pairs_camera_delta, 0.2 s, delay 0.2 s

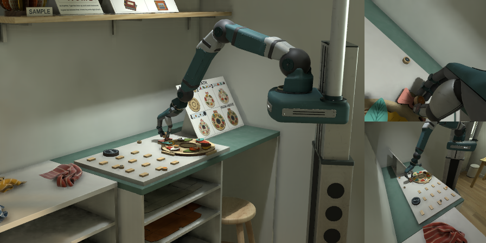R -82 61 2347, 0 97 23, -76 -15 63, 15, tips 15 30 124, 24 60 125, 6 61 126. Base. Camera 676, 0 -97 -24

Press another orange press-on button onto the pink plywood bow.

position x=+0 y=+4 z=+0 rotation rx=+0.1 ry=+0.1 rz=-0.1 grip=-15 thumb thumb_x=+0 thumb_y=+5 thumb_z=-1 index index_x=+0 index_y=-1 index_z=+0 middle middle_x=+0 middle_y=-3 middle_z=-1 | base forward=+0 left=+0 turn_left=+0.0
